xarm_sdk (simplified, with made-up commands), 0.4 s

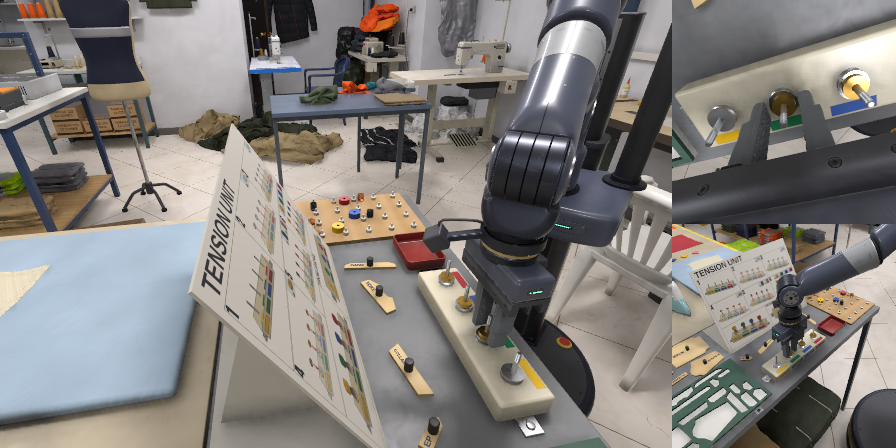R 624 95 52, -1 0 -100, -62 -79 0, 29. Base. Camera 1023 185 419, -64 -58 -50, -66 75 -2
arm.set_servo_cartesian([623.7, 95.2, 51.6, 179.9, 0.5, -38.1])
arm.set_gripper_position(223)
base.move(0.0, 0.0, 0.0)

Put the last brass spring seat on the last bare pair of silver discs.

arm.set_servo_cartesian([623.0, 89.0, 105.6, 180.3, -0.1, -38.1])
base.move(0.1, 0.1, 0.0)
